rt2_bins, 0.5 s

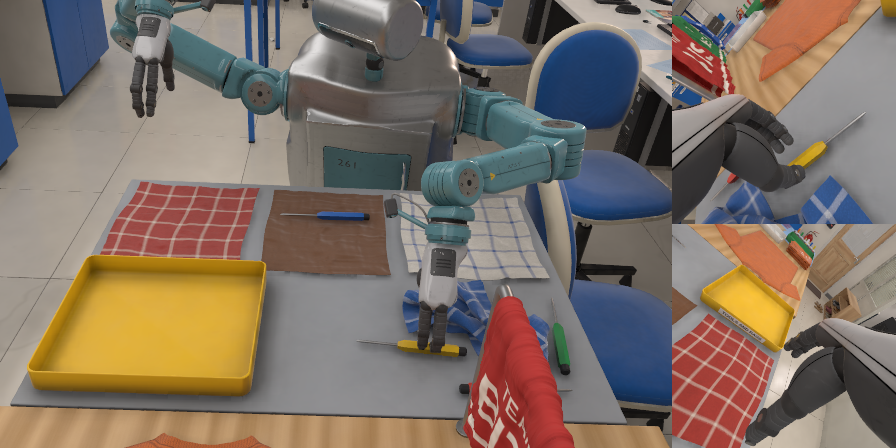R 442 -371 232, 0 0 -100, 100 0 0, 96, tips 15 -12 123, 21 106 124, 4 106 125. L 758 137 42, 0 0 -100, -100 -4 0, 29, tips 15 -25 124, 21 -69 126, 4 -69 125. Base. Camera 1446 62 685, -82 -8 -56, -13 99 5

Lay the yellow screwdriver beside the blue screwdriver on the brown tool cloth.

0 128 128 128 128 128 128 0 128 128 128 128 128 128 128 128 128 129 128 114 128 128 128 178 128 128 128 128 128 128 128 128 128 128 128 128
